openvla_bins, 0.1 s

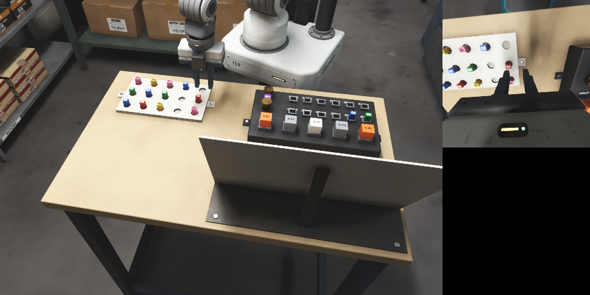R -47 -176 938, 2 65 76, 98 12 -13, 27. Base. Camera 679, -2 -65 -76

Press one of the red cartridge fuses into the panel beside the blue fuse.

126 132 134 128 128 128 62 128 128 128
